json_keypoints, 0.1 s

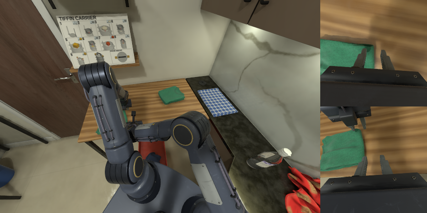R 307 400 88, 49 57 -66, 67 -73 -14, 32. L 388 556 55, 13 30 -95, 71 -69 -12, 36. Base. Head 29 49. Camera 41 41 719, 58 31 -75, 48 -88 0
{"right": {"points": [247.6, 331.6, 166.9, 289.2, 419.3, 91.7, 324.0, 381.5, 84.7]}, "left": {"points": [372.3, 519.8, 168.0, 407.9, 536.4, 51.2, 368.0, 575.0, 57.9]}, "base": [0.0, 0.0, 0.000], "head": [0.500, 0.850]}

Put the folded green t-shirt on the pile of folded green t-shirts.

{"right": {"points": [244.5, 358.8, 146.0, 286.2, 451.3, 76.3, 324.4, 412.5, 69.3]}, "left": {"points": [372.4, 519.7, 167.9, 408.0, 536.3, 51.2, 368.1, 574.8, 57.9]}, "base": [0.1, 0.0, 0.000], "head": [0.502, 0.850]}
